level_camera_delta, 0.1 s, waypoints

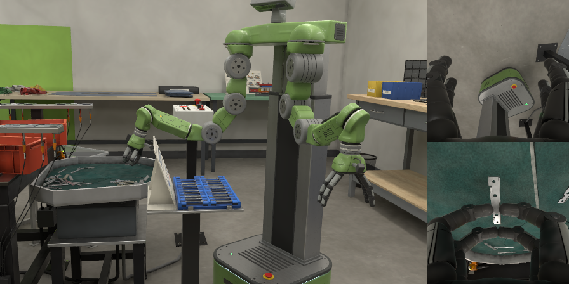R -383 466 1882, -34 94 6, -18 0 -98, 6, tips 18 -13 131, 18 10 130, -18 6 129, -18 -7 130. L 414 399 1205, 0 100 0, -100 0 -4, 126, tips 18 74 147, 18 -74 147, -18 -74 147, -18 74 147. Base. Camera 514, 0 18 98, 100 -2 0

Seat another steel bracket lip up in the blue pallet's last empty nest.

R556486395500491500494t500506496i500493497m500494497r500506497 L501501499501501500500 B500500500
